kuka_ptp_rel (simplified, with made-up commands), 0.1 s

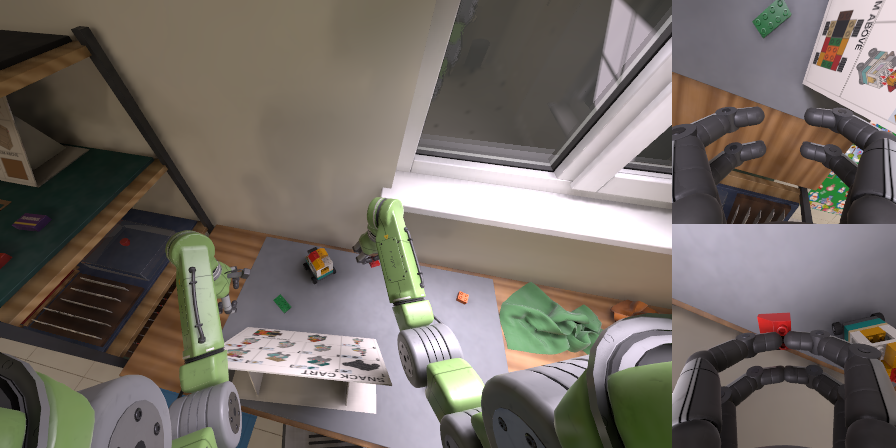R joints -7 -7 47 66 138 123 41, 531 -138 164, 13 3 -99, -24 97 0, 1, tips 18 -9 130, 18 8 131, -18 6 129, -18 -6 129. L joints 15 -30 62 77 55 -141 45, 407 287 180, 0 0 -100, -100 -9 0, 34, tips 19 25 130, 18 -25 131, -18 -25 130, -18 24 130. Torso joints 825. Base. Camera 108 -4 885, 61 -3 -79, -5 -100 0

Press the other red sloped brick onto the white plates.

R: PTP_REL {A1 -3.19, A2 3.01, A3 -1.50, A4 -2.12, A5 0.43, A6 -0.82, A7 0.70}
R: GRIP(0.0)
